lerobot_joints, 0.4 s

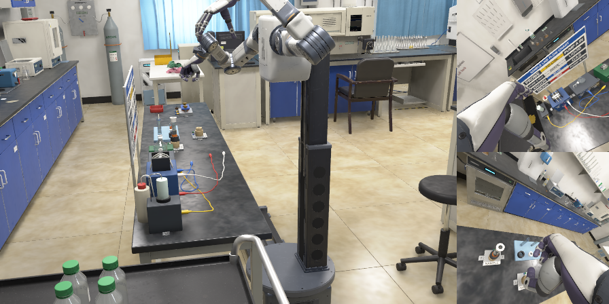R joints 32 54 -29 138 32 -115 78, 437 -290 333, 0 0 -100, 84 -55 0, 12, tips 17 28 107, 18 66 108, 6 44 74, -10 40 66, -21 39 60. L joints -4 90 53 115 95 -101 25, 384 432 605, 0 0 -100, -100 0 0, 96, tips 15 12 123, 21 -106 124, 4 -106 125, -13 -107 122, -28 -104 102. Torso joints 906. Base. Camera 576 2009 725, -13 -94 -32, -99 15 -3
{"right_j1.pos": 31.6, "right_j2.pos": 53.5, "right_j3.pos": -29.4, "right_j4.pos": 138.5, "right_j5.pos": 32.5, "right_j6.pos": -115.1, "right_j7.pos": 77.7, "right_grip.pos": 13, "right_thumb_x.pos": 17.0, "right_thumb_y.pos": 27.6, "right_thumb_z.pos": 106.5, "right_index_x.pos": 17.7, "right_index_y.pos": 66.4, "right_index_z.pos": 107.8, "right_middle_x.pos": 6.1, "right_middle_y.pos": 43.5, "right_middle_z.pos": 74.2, "right_ring_x.pos": -9.7, "right_ring_y.pos": 40.2, "right_ring_z.pos": 65.9, "right_little_x.pos": -21.3, "right_little_y.pos": 39.1, "right_little_z.pos": 59.7, "left_j1.pos": -3.8, "left_j2.pos": 90.2, "left_j3.pos": 53.1, "left_j4.pos": 114.6, "left_j5.pos": 95.3, "left_j6.pos": -101.1, "left_j7.pos": 25.2, "left_grip.pos": 100, "left_thumb_x.pos": 15.0, "left_thumb_y.pos": 12.0, "left_thumb_z.pos": 123.1, "left_index_x.pos": 21.1, "left_index_y.pos": -105.6, "left_index_z.pos": 124.2, "left_middle_x.pos": 4.0, "left_middle_y.pos": -106.2, "left_middle_z.pos": 125.3, "left_ring_x.pos": -12.6, "left_ring_y.pos": -106.9, "left_ring_z.pos": 121.5, "left_little_x.pos": -28.2, "left_little_y.pos": -104.4, "left_little_z.pos": 102.2, "t1.pos": 906.1, "forward.pos": 0.0, "left.pos": 0.0, "turn_left.pos": 0.0}

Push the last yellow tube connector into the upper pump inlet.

{"right_j1.pos": 31.9, "right_j2.pos": 53.2, "right_j3.pos": -29.7, "right_j4.pos": 138.4, "right_j5.pos": 32.3, "right_j6.pos": -115.4, "right_j7.pos": 77.7, "right_grip.pos": 13, "right_thumb_x.pos": 17.1, "right_thumb_y.pos": 27.5, "right_thumb_z.pos": 106.5, "right_index_x.pos": 17.7, "right_index_y.pos": 66.4, "right_index_z.pos": 107.9, "right_middle_x.pos": 6.5, "right_middle_y.pos": 43.8, "right_middle_z.pos": 74.3, "right_ring_x.pos": -9.8, "right_ring_y.pos": 40.3, "right_ring_z.pos": 65.3, "right_little_x.pos": -21.0, "right_little_y.pos": 39.1, "right_little_z.pos": 59.5, "left_j1.pos": -3.8, "left_j2.pos": 90.1, "left_j3.pos": 53.0, "left_j4.pos": 114.4, "left_j5.pos": 95.2, "left_j6.pos": -101.1, "left_j7.pos": 25.0, "left_grip.pos": 100, "left_thumb_x.pos": 15.0, "left_thumb_y.pos": 12.0, "left_thumb_z.pos": 123.1, "left_index_x.pos": 21.1, "left_index_y.pos": -105.6, "left_index_z.pos": 124.2, "left_middle_x.pos": 4.0, "left_middle_y.pos": -106.2, "left_middle_z.pos": 125.3, "left_ring_x.pos": -12.6, "left_ring_y.pos": -106.9, "left_ring_z.pos": 121.5, "left_little_x.pos": -28.2, "left_little_y.pos": -104.4, "left_little_z.pos": 102.2, "t1.pos": 906.1, "forward.pos": 0.2, "left.pos": -92.9, "turn_left.pos": 0.2}
